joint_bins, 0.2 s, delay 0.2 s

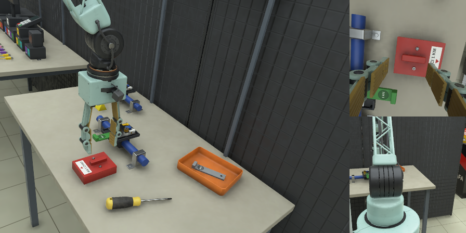R joints 27 40 108 1 32 83, 691 -336 104, 2 0 -100, -93 36 -1, 78. Torso joints 157. Base. Camera 87 -854 651, 81 36 -47, 48 -86 16

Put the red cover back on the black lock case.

128 128 129 128 127 128 112 128 128 128 128
